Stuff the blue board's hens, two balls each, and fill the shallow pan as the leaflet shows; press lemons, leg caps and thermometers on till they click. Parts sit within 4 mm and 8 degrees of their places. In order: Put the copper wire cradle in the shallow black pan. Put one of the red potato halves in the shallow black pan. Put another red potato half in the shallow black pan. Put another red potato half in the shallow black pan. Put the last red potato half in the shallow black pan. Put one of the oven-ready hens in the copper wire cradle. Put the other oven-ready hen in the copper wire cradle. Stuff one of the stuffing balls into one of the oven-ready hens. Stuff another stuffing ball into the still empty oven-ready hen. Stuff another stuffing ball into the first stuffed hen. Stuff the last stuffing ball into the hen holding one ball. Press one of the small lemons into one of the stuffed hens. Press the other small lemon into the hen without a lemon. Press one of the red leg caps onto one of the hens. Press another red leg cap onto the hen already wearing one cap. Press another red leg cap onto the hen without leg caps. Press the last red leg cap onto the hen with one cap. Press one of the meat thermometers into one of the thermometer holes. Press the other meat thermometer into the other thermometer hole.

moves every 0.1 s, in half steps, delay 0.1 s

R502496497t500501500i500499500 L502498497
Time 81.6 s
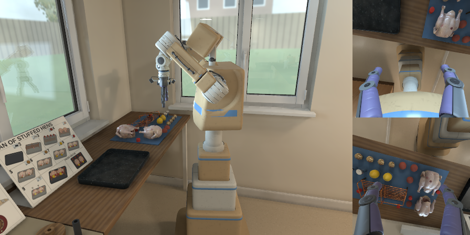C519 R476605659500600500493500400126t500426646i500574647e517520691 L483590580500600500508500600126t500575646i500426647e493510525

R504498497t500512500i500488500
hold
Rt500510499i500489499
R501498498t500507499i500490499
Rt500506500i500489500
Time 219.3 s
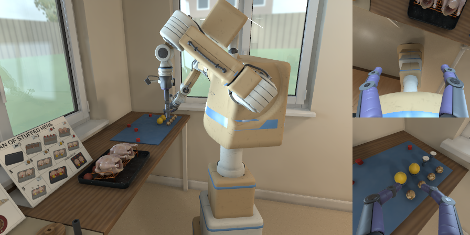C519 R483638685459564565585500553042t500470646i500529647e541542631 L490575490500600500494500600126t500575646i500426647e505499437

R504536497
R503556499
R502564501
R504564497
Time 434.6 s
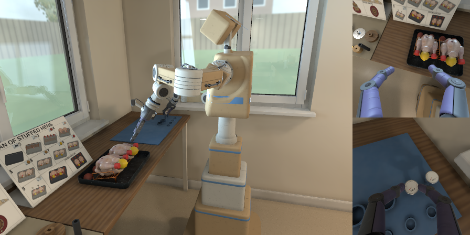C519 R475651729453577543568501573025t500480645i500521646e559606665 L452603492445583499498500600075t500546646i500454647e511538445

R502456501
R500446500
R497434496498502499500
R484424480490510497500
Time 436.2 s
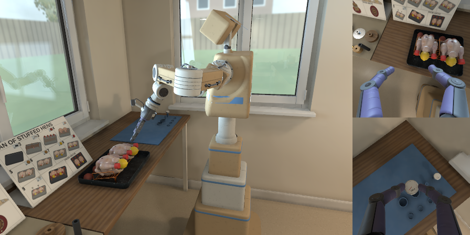C519 R464620717464587534582511556025t500480645i500521646e542591671 L452603491445583499498500600075t500546646i500454647e512538445

B499500520
B498501527
B498501534
B497501542
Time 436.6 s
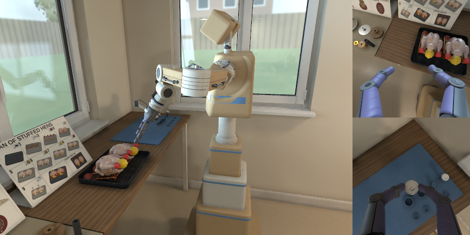C519 R456620709462587532578511562025t500480645i500521646e535591668 L459603483445583495491500600075t500546646i500454647e523538440

B497502550
B496502556
B496502560
B496502566
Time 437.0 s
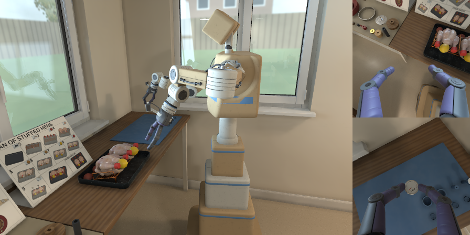C519 R437620688458587525567511573025t500480645i500521646e522591659 L476603465447583486475500597075t500546646i500454647e547538432

B495502572
B495502574
B495503578
R503498502499500502500 B495503580
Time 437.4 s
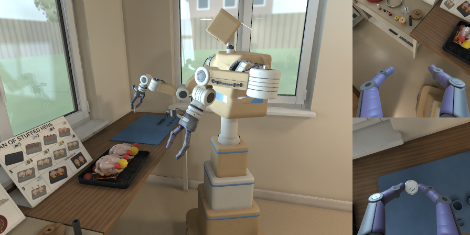C519 R417620654453587515549511586025t500480645i500521646e505591644 L504603445451583475455500589075t500546646i500454647e582538429

B495502581
B494502584
B494503581
B495503581
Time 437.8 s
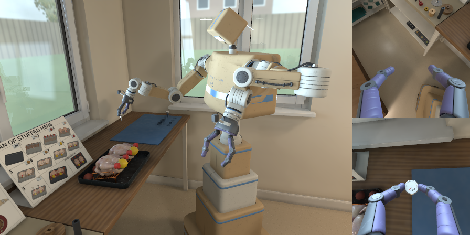C519 R404620611450587503526512596025t500480645i500521646e493592623 L540603430459583464434500575075t500546646i500454647e620538434

B495502580
B495502576
B495502574
B496502568
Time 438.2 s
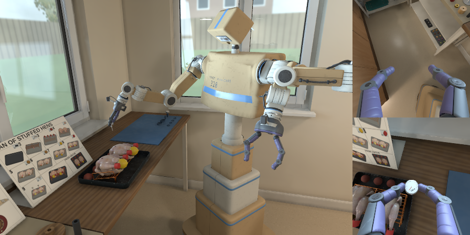C519 R402620568451587491503512599025t500480645i500521646e485592602 L577603425468583455418500557075t500546646i500454647e653538447

B496502565
B496502558
B496502553
B497502545
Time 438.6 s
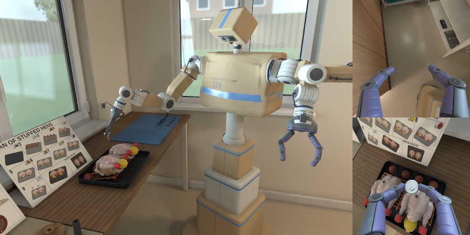C519 R408620534454587482484512598025t500480645i500521646e483592584 L607603427478583450409500540075t500546646i500454647e677538463

B498501539
B498501532
B498501523
B499500515
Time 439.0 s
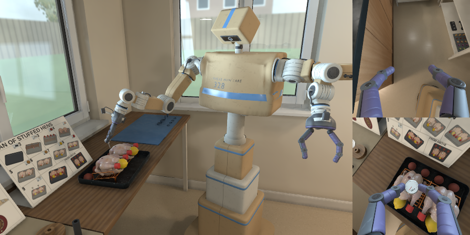C519 R414620515456587477473512596025t500480645i500521646e483592574 L624603431484583447405500530075t500546646i500454647e688538473

B500500508
hold
hold
R501496503
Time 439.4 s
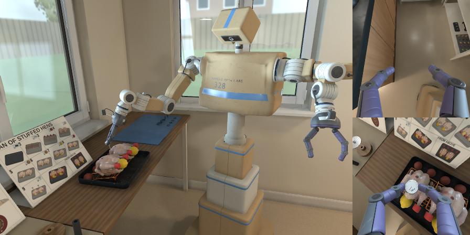C519 R416620512457587476471512595025t500480645i500521646e483592572 L627603432485583447404500528075t500546646i500454647e689538474

hold
hold
hold
R482506504
R462514506500502500500t500524489i500466483
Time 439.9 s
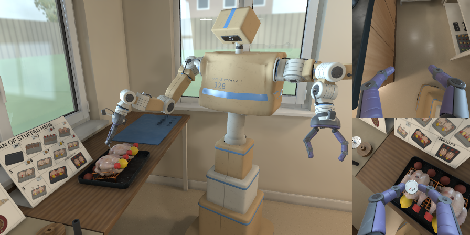C519 R414620512456587476471512595025t500480645i500521646e483591572 L627603432485583447404500528075t500546646i500454647e689538474

R449522506502504501500
R444528506501504503500
R463532505499502502500
R486532504t500527487i500462479
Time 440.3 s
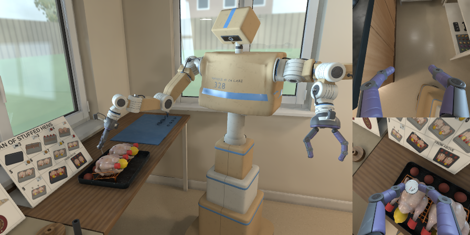C519 R404627513456587478473511596024t500480645i500521646e481586569 L627603432485583447404500528075t500546646i500454647e689538474

R498526503t500529485i500459477
R503518504
R503510502500502500500
R501502503
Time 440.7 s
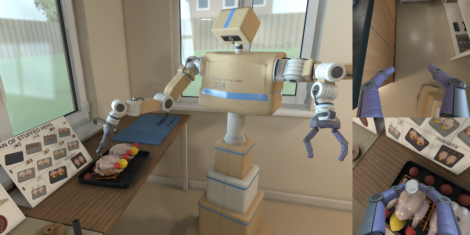C519 R404632513455587478474511596024t500480645i500521646e482587568 L627603432485583447404500528075t500546646i500454647e689538474

hold
hold
R503506504
R505514503
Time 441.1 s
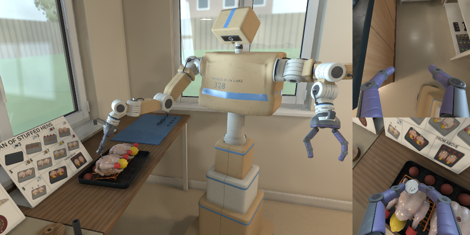C519 R404632513455587478474511596024t500480645i500521646e482587568 L627603432485583447404500528075t500546646i500454647e689538474

R506518501
R506522501
R505520503
R505520503
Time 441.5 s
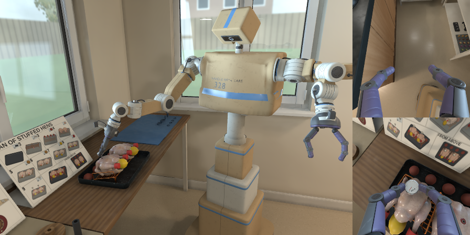C519 R404635512455586478474511596024t500481645i500521646e482588568 L627603432485583447404500528075t500546646i500454647e689538474

R505522503
R507522504
R505520503
R504512505
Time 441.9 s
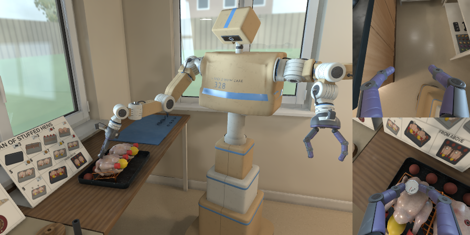C519 R405637512455586478474511596024t500481645i500521646e483588568 L627603432485584447404500528075t500546646i500454647e689538474

R504512505
hold
hold
R503506504t500523490i500465483
R502502505t500515494i500476490
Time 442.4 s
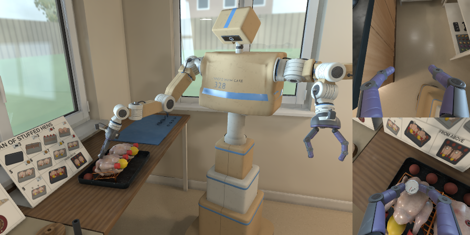C519 R405637512455586478474511596024t500481645i500521646e483588568 L627603432485583447404500528075t500546646i500454647e689538474

R500498504t500505499i500491498
R500496504t500500499i500500501
R500496504t500501500i500499500
hold
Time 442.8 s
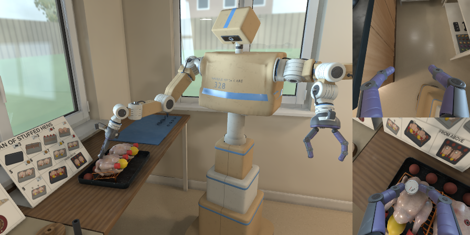C519 R405637512455587478474511596028t500478645i500523647e483588568 L627603432485583447404500528075t500546646i500454647e689538474

Ri500499499
Ri500498499
R498496503t500503499
R498494503
R498490503i500497499
R498488503t500504498
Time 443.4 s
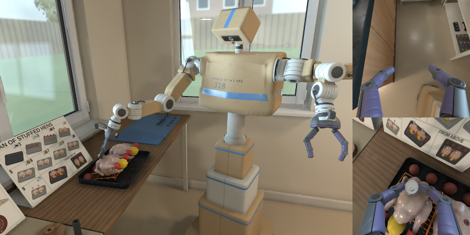C519 R405636512455587478474511596028t500478645i500523646e483588568 L627603432485583447404500528075t500546646i500454647e689538474

R499486506
R499486506t500504498i500496499
R500492504t500503499i500498500
Rt500499501i500501501
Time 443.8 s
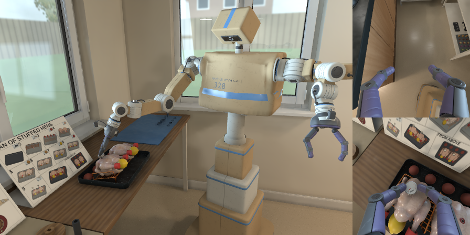C519 R404634513455587478474511596021t500482643i500520645e482587568 L627603432485583447404500528075t500546646i500454647e689538474

Rt500496502
R501496503i500502501
Rt500494501i500504500
Rt500495501i500504500
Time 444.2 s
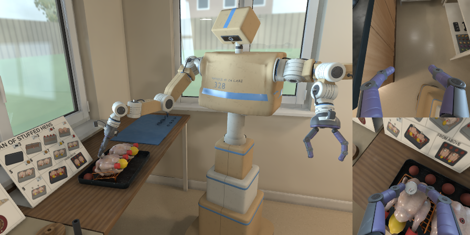C519 R404634512455587478474511596028t500478645i500522647e482587568 L627603432485583447404500528075t500546646i500454647e689538474

R503498502500498500500
hold
R501494503t500498500i500502500
R495478504
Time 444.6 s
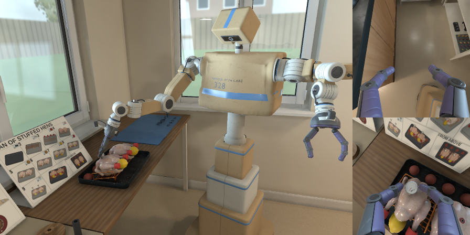C519 R404634512456587478473511596034t500474646i500525647e482587568 L627603432485583447404500528075t500546646i500454647e689538474

R496458507
R516446520500502500500
R539444538i500501500
R537462569501506503500
